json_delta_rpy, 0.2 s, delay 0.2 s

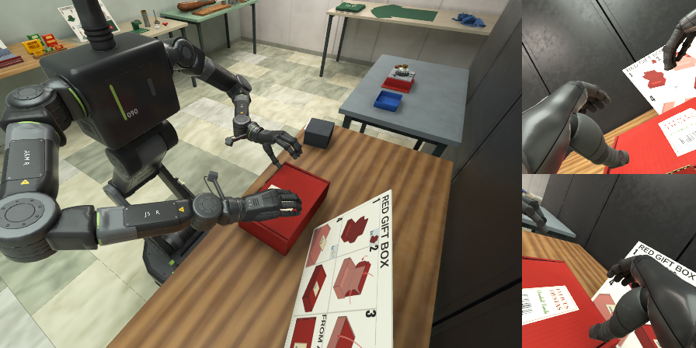R 574 0 162, 26 52 -81, 63 54 55, 82, tips 14 -3 124, 21 94 125, 4 95 125, -12 94 122, -27 92 108. L 492 188 157, 79 -14 -60, -60 1 -80, 80, tips 15 2 124, 21 -93 125, 4 -93 125, -12 -93 122, -27 -93 108. Base. Camera 754 -369 712, -39 59 -71, 84 54 -1

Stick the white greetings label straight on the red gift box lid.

{"right": {"position": {"x": -10.5, "y": -36.3, "z": 9.7}, "rotation": {"roll": 2.0, "pitch": -0.4, "yaw": -5.5}, "grip": 0.84}, "left": {"position": {"x": 1.9, "y": 42.7, "z": 11.4}, "rotation": {"roll": -2.2, "pitch": 1.6, "yaw": -1.4}, "grip": 0.84}}
